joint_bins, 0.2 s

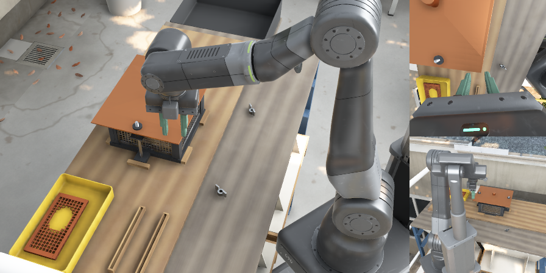R joints 50 22 88 0 70 79, 290 -378 1024, 0 0 -100, -78 63 0, 32. Torso joints 418. Camera 689 357 1894, -37 -57 -73, -83 55 -1

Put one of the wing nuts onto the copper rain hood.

124 113 157 128 114 108 74 128
